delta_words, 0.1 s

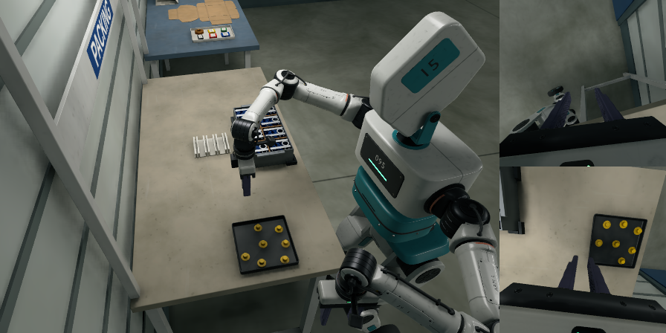R -24 875 784, 1 100 0, 14 0 -99, 24. L 213 893 352, 0 100 0, -100 0 -3, 60. Base. Camera 1038, -1 70 72, 100 1 0

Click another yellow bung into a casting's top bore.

R down 6 near 61 tipleft 1 L right 0 tipaway 0 B500500500
